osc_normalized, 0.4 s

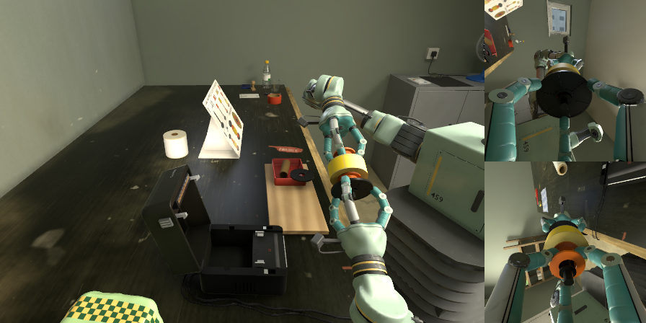R 386 -110 1120, 31 84 -45, -62 -19 -77, 29, tips 0 -20 145, 20 13 146, -20 12 146. L 421 -25 1080, -34 -84 42, 60 14 79, 80, tips 0 46 147, 42 -25 146, -41 -26 146. Base. Camera 824 402 1456, -28 -83 -48, -94 33 -1

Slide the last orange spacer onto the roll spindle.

[0.000, 0.000, 0.002, 0.000, 0.000, 0.000, 0.57, 0.000, -0.099, 0.039, 0.170, 0.081, 0.095, -0.179, 0.086, 0.101, 0.000, 0.000, 0.000, 0.000, 0.000, 0.000, 0.08, 0.000, 0.000, 0.000, 0.000, 0.000, 0.000, 0.000, 0.000, 0.000, 0.000, 0.000, 0.000]
